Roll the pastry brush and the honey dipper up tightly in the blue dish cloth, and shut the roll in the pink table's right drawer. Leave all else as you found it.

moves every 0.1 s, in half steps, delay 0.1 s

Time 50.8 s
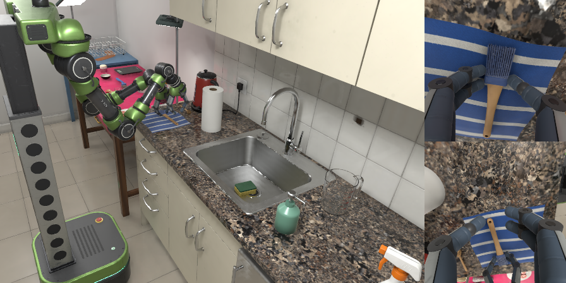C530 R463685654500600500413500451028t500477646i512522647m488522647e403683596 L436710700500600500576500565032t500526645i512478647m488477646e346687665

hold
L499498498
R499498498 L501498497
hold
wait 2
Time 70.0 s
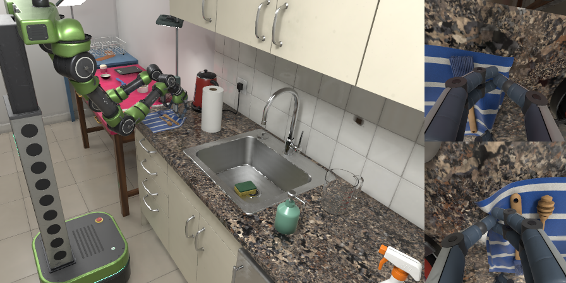C530 R465705680506600504418507444000t500493646i512503647m488500646e400681602 L444705712506600504582493556000t500505645i512496647m488496647e352684671

hold
hold
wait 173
L499500498499500503500t500500499i500500499m500500499
L502502499497500504500t500508500i500492500m500492500
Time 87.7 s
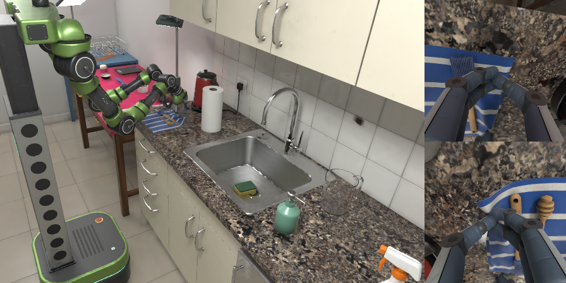C530 R465705680506600504418507444000t500493646i512503647m488500646e400681602 L444705712506600504582493556000t500505645i512496647m488496646e352684671

L502504499496500505500t500517501i500485500m500485500
L502506499497500506500t500518501i500485500m500485500
L502506499497500506500t500514500i500485500m500485500
L502506499497502506500
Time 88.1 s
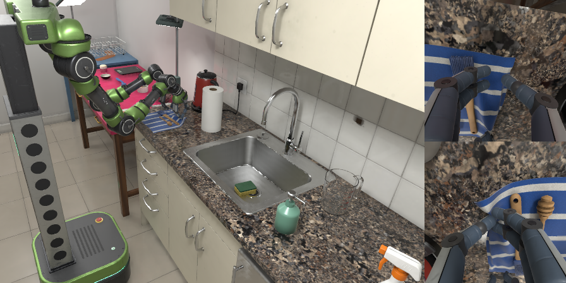C530 R465705680506600504418507444000t500493646i512503647m488500646e400681602 L444706712503600502582497557020t500520646i512483646m488483646e353683671

L502506499496502505500
L502506499496500505500
L502506499495500507500
L502508499
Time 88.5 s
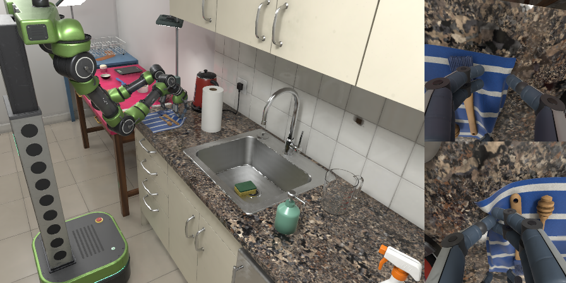C530 R465705680506600504418507444000t500493646i512503647m488500646e400681602 L445707712500600499583501556032t500525645i512476646m488476646e355682672

L502510499497500506500
L502516499
L499518498
L499520498
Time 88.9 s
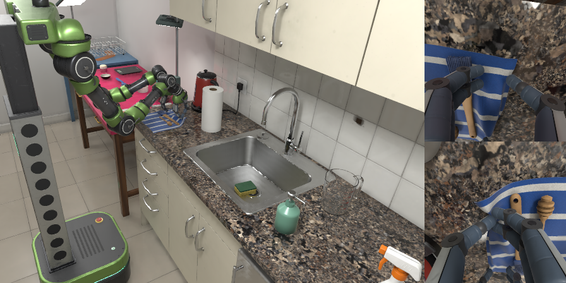C530 R465705680506600504418507444000t500493646i512503647m488500646e400681602 L445709712496600498583504556032t500525645i512476646m488476646e357681673

hold
hold
hold
Lt500497501i500503501m500503501
R499498498 Li500504500m500504500
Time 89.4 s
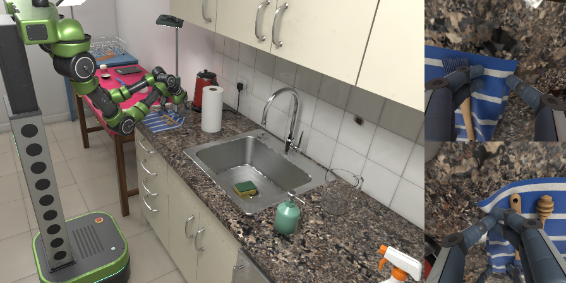C530 R465705680506600504418507444000t500493646i512503647m488500646e400681602 L445711712497600498583504556032t500524645i512476646m488476646e357681673

Lt500496500i500504500m500504500
L496504497t500496500i500505500m500505500
Lt500496500i500505500m500505500
Lt500496500i500505500m500505500
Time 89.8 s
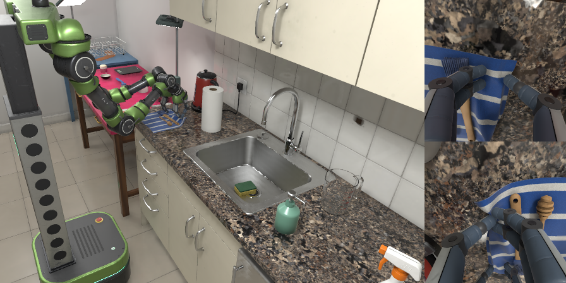C530 R465705680506600504418507444000t500493646i512503647m488500646e400681602 L445711712497600498583504556024t500520645i512480647m488480646e356681673

Lt500497501i500505500m500505500
Lt500497501i500505500m500505500
Lt500497501i500505500m500505500
Lt500496500i500505500m500505500
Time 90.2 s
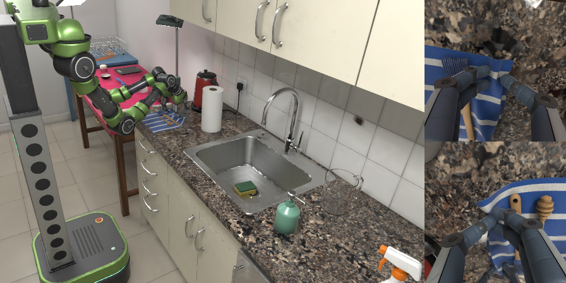C530 R465705680506600504418507444000t500493646i512503647m488500646e400681602 L445711712497600498583504556014t500516645i512485647m488485647e356681673

Lt500496500i500505500m500505500
Lt500496500i500505500m500505500
Lt500496501i500505500m500505500
Lt500497501i500505500m500505500
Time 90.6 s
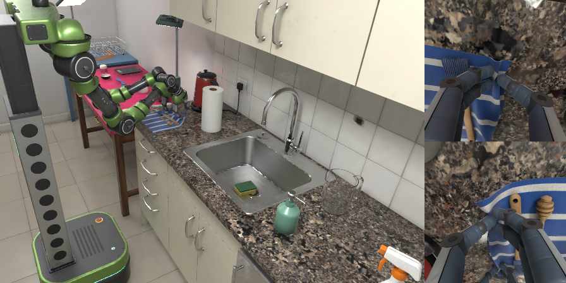C530 R465705680506600504418507444000t500493646i512503647m488500646e400681602 L445711712497600498583504556003t500511645i512491647m488491647e356681673

Lt500496501i500505500m500505500
Lt500495500i500506500m500506500
Lt500495500i500506500m500506500
Lt500496498i500504498m500504498
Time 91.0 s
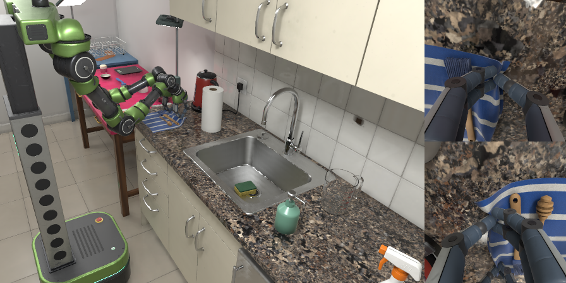C530 R465705680506600504418507444000t500493646i512503647m488500646e400681602 L445711712497600498583504556000t500507646i512494648m488494648e356681673

Lt500492496i500508496m500508496
Lt500489495i500510495m500510495
hold
hold
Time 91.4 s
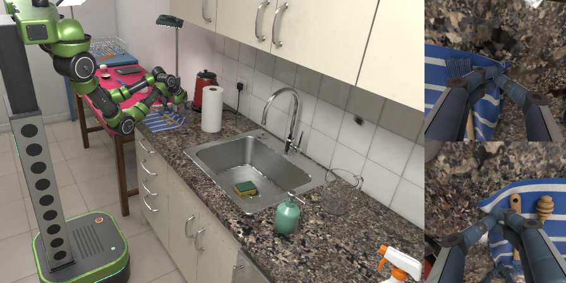C530 R465705680506600504418507444000t500493646i512503647m488500646e400681602 L445711712497600498583504556000t500507646i512496647m488495647e357681673

hold
L492492498504500495500
L488478495506500490500
L485466494510500485500
L485460494510500485500
L488468495508500489500m500509496
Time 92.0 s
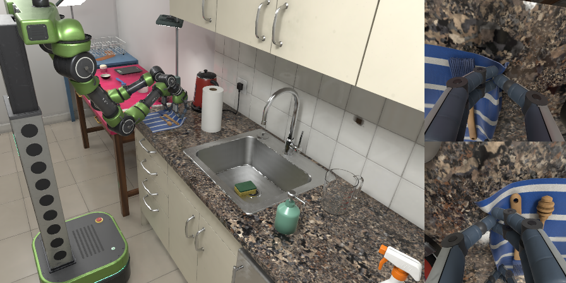C530 R465705680506600504417507444000t500493646i512503647m488500646e400681602 L444708712501600500583499556000t500507646i512496647m488495647e354683672

hold
Li500509496
hold
hold
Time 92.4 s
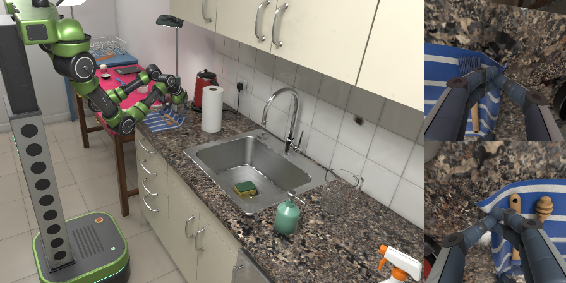C530 R465705680506600504418507444000t500493646i512503647m488500646e400681602 L443705712506600503583493556000t500507646i512496647m488495648e352684671

hold
R478498485501500497500 L479498486503500496500
R461500471503500496500 L460500472504500495500
R449506464504500495500 L449506464504500495500
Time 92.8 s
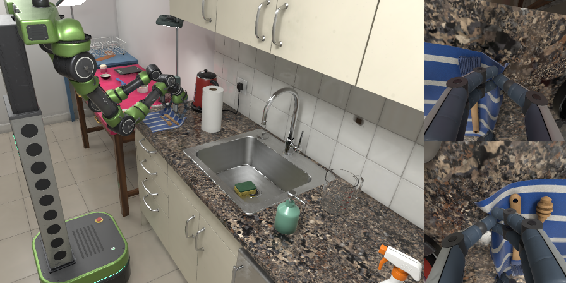C530 R465705679506600504418508444000t500493646i512503647m488500646e400682601 L443705712506600504582493556000t500507646i512496647m488495648e351685670

R450510463 L449512464503500496500
R465510474 L465512474
L481508485
hold
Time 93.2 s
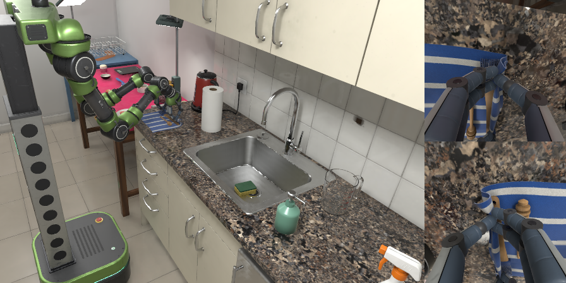C530 R457706674508599506418510444000t500493646i512503647m488500646e394686595 L435706706509599506582490556000t500507646i512496647m488495647e342689666

hold
hold
hold
R496498497
